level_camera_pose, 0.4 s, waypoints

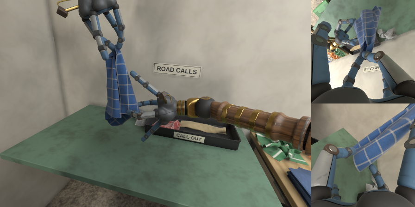R -72 260 595, -95 18 25, 26 0 97, 61, tips 0 -40 179, 145 0 158, 0 40 179, -146 0 157. L -149 17 610, 36 91 21, -93 35 12, 0, tips 0 8 179, 116 0 177, 0 -11 179, -116 0 177. Base. Camera 485, 2 36 93, 100 -6 0
R482565399405518525526500597061t500500500i500500500m500500500r500500500 L463504402536591521407535512000t500500500i500500500m500500500r500500500 B500500500

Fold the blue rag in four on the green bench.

R482565399405518525526500597055t500504500i501500499m500496500 L463504402535591521406533512000t500488493m501517490 B500499500
